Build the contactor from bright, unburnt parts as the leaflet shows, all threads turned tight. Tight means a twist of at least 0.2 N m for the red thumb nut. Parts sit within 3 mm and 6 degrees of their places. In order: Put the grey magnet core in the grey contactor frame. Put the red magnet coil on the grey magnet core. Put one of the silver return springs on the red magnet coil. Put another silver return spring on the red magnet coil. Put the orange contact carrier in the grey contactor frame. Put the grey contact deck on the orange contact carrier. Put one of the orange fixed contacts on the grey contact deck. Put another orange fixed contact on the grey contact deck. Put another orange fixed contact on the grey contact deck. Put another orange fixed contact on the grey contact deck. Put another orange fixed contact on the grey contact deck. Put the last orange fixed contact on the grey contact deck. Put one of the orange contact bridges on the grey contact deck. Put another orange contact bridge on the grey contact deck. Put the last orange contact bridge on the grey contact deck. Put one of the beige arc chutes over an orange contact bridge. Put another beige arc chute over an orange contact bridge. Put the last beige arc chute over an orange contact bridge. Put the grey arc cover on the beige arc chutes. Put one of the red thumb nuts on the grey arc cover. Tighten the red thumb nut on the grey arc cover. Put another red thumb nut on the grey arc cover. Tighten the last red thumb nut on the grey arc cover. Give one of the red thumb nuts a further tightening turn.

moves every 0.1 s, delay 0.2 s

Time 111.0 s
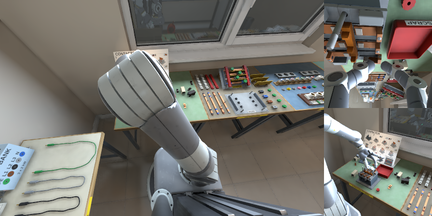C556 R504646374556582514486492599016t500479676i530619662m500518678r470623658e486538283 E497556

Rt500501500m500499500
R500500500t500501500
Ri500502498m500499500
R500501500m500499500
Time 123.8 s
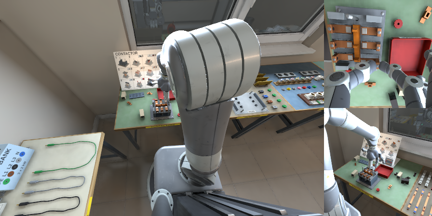C556 R506646372499600506488494599003t500485675i530598675m500511678r470594676e515526284 E497556

R501500500
hold
hold
R500500500500501500500
R500501500
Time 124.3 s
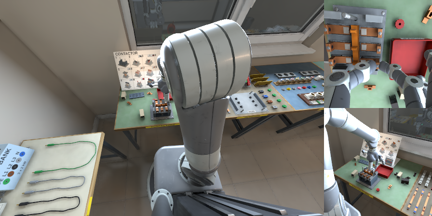C556 R506647372499600506488494599003t500485675i530598675m500511678r470594676e514526284 E497556

R500502500
R500503500
R500504500
R500504500
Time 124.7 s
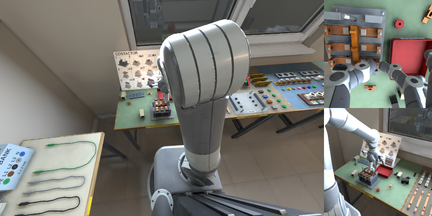C556 R506648373499600506489494599003t500485675i530598675m500511678r470594676e514526285 E497556

hold
hold
hold
Rt500504498m500493497
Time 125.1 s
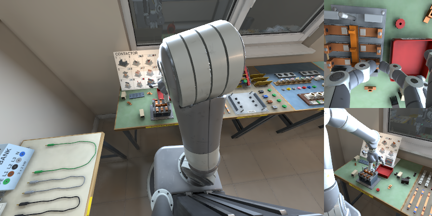C556 R506649373499600506489494599003t500485675i530598675m500511678r470594676e513527285 E497556

R500499500t500499500m500499500
Rt500498500m500501500
R500498500t500497500m500503500
R500490500t500497500m500504500
R497482500500501500500t500497500i500502499m500504500r500502499
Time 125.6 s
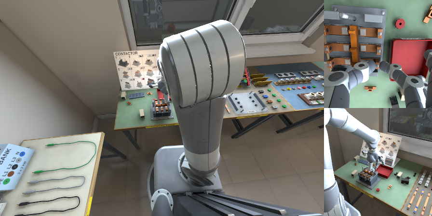C556 R506649373499600506489494599007t500483675i530598675m500513678r470594676e514526285 E497556

R484480501499508500500t500499500i500512493m500504500r500513494
R468484504499516500500t500497500i500516490m500505500r500520489
R457493505499525499500t500495500i500516490m500507500
R452501504499531500500t500496500i500515489m500504500r500515490e460514503
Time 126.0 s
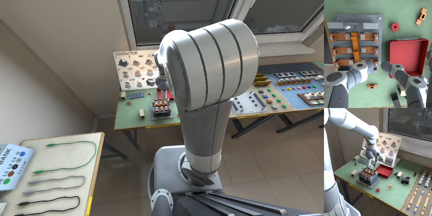C556 R499641373500600506501494600014t500480675i530607670m500517678r470605671e513526283 E497556

R450506505499532500500t500491500i500511491m500509500r500511492
R449507505500532500500i500508493r500510493
R450507505500532501500r500506495
R451507505500533502500m500502500
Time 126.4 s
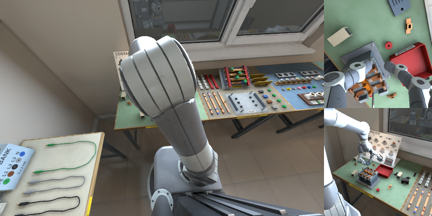C556 R477642375503600504548495588030t500473676i530622659m500526678r470621660e494534284 E497556

R451508505500533502500r500501499
R450508505499532501500r500503497
R452510505499532501500e463532504
R454514505500532502500e465534503
